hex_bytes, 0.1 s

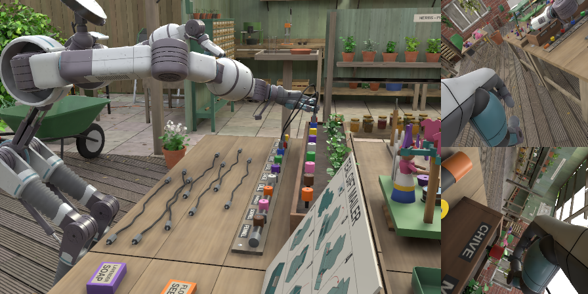R 368 339 1656, 78 20 -60, 60 2 80, 0, tips 25 44 134, 27 70 136, 9 56 79. L -30 264 2192, -1 100 0, -92 -1 40, 9, tips 24 -37 133, 26 -80 135, 9 -54 93. Base. Camera 499, 0 28 96, 100 1 0

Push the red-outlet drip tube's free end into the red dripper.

8138027FC800800800FFF800800800800800800800800800800800800800800800EBB800800800800800800800800800800800800
